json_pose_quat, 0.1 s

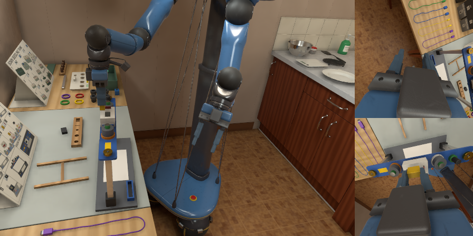R 656 77 345, 0 0 -100, -56 -83 0, 33. L 540 466 313, 56 14 -81, 47 -87 18, 51. Base. Camera 1109 849 813, -64 -57 -52, -70 71 8
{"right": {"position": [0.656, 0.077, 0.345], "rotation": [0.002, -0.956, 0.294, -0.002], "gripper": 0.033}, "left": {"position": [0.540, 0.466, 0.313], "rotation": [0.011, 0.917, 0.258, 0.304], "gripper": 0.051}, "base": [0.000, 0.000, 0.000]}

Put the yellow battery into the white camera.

{"right": {"position": [0.649, 0.093, 0.337], "rotation": [0.000, -0.956, 0.292, 0.003], "gripper": 0.001}, "base": [0.000, 0.000, -0.001]}
